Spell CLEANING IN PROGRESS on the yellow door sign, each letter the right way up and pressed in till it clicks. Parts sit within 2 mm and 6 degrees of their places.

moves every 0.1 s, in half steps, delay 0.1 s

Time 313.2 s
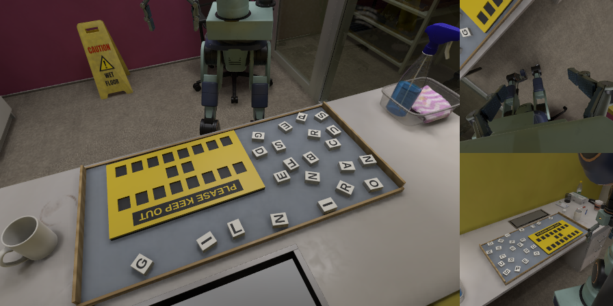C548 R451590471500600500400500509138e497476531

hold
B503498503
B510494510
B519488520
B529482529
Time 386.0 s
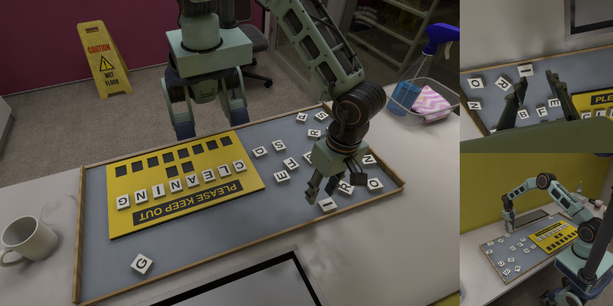C548 R557643342499600500408499461049e506527399

R528534499499510497500
R509526499
R500514500
hold
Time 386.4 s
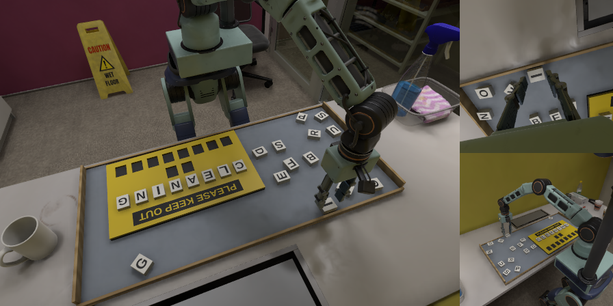C548 R563649342500600500405500468049e512535399

hold
hold
hold
R500514500
R500526500500498500500
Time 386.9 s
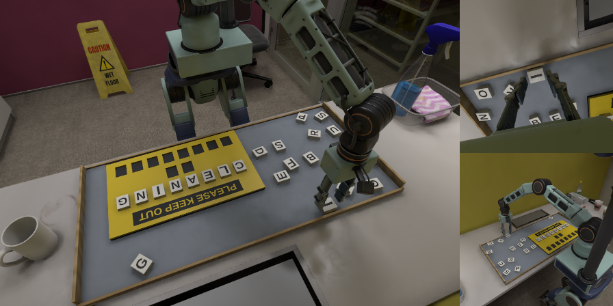C548 R563649342500600500405500467049e512535398

R500524500
R501512498
R500506500
hold
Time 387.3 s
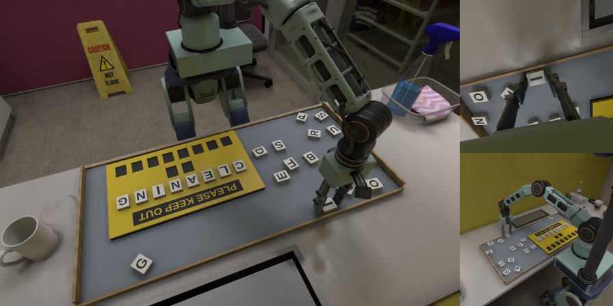C548 R563654342500600500406500466049e513538398

hold
R500498500500500500481
hold
R500500500
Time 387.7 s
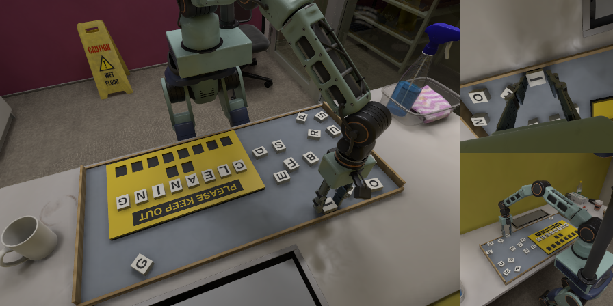C548 R563654342500600500406500466043e513538398

hold
hold
hold
R500480500
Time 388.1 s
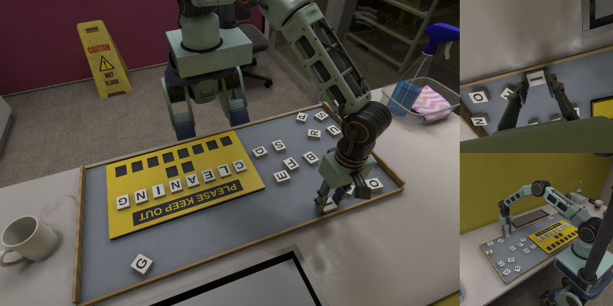C548 R563654342500600500406500466041e513538398

R497460501
R481452506500492500500
R461462514500482500500
R432474525500468500500e444440503
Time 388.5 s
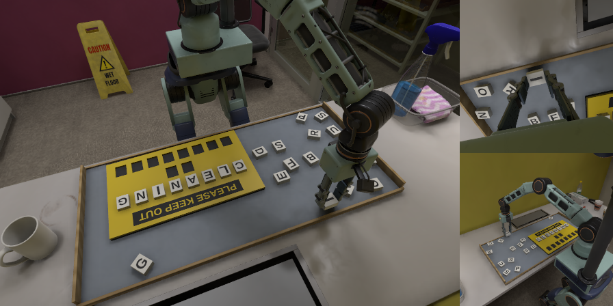C548 R561647343500600500407500464041e511532399

R407484535502458501500
R388490541502450501500
R378494544502444501500
R373496546502442501500
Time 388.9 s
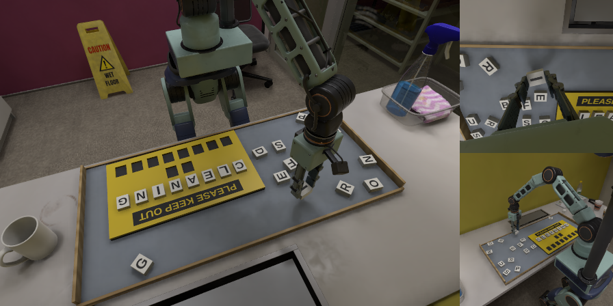C548 R542643349500600499421500438041e496518401

R373498548501442503500
R375498547501444503500
R375498547502444501500
R373500546502442501500
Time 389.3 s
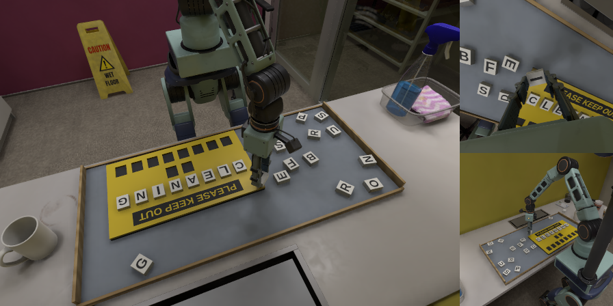C548 R510642360500600499460499408041e472505407

R371502546502442501500
R374502544501442503500
R376502543501444503500
R388504541502450501500e417492536
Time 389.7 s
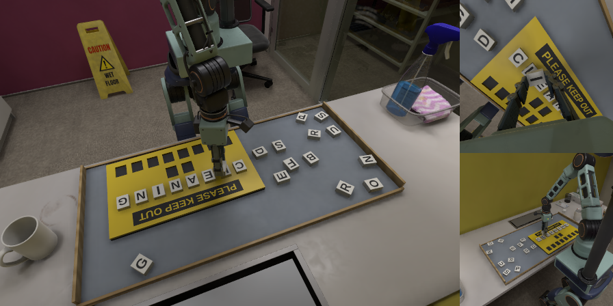C548 R482643370500600500503500400041e453500414

R402508537500456500500e425498533
R432516525500468500500e453506517
R459524515501480503500e477512500
R481526506501492503500e494514487
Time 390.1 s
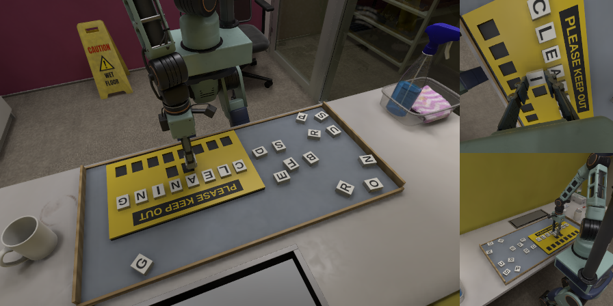C548 R463645377500600500532500405041e441502418

R493522502
R501512498
hold
hold
